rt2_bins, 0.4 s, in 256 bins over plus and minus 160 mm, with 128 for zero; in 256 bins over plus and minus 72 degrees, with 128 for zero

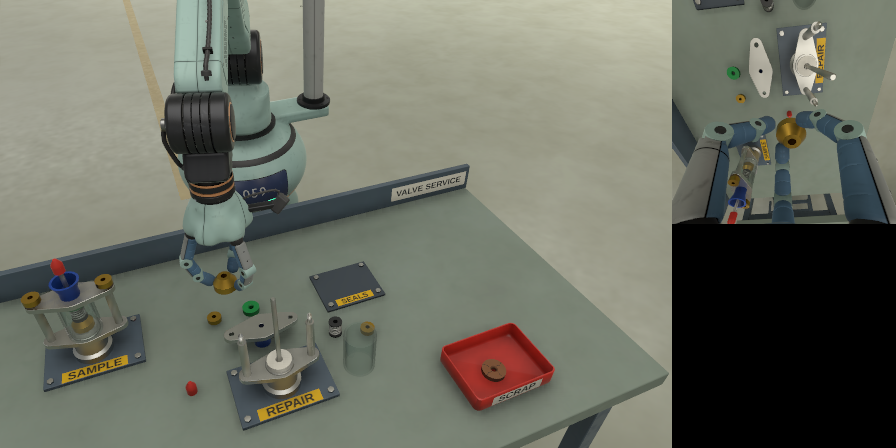R 542 -171 1033, 1 -1 -100, 80 -60 1, 32, tips 0 -20 144, 23 10 146, -24 11 146. Base. Camera 1126 -243 1566, -73 31 -61, 40 92 0

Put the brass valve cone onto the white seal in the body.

0 162 168 132 128 128 128 224 128 128 128 128 128 128 128 128 128 128 128 128
